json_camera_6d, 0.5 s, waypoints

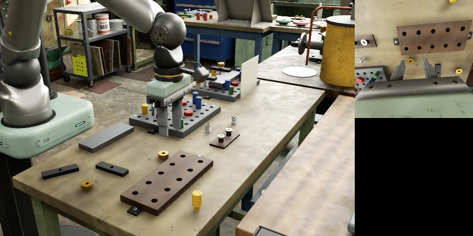R -16 21 899, 2 91 40, -55 35 -76, 44. Base. Camera 483, -2 -91 -40
{"arm": {"position": [-0.016, 0.021, 0.899], "rotation": [0.836, 0.210, -0.507, -0.548, 0.346, -0.762], "gripper": 0.044}, "base": [0.000, 0.000, 0.000]}

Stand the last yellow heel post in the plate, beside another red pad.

{"arm": {"position": [0.038, 0.104, 0.747], "rotation": [0.836, 0.205, -0.509, -0.548, 0.345, -0.762], "gripper": 0.044}, "base": [0.000, 0.000, 0.000]}
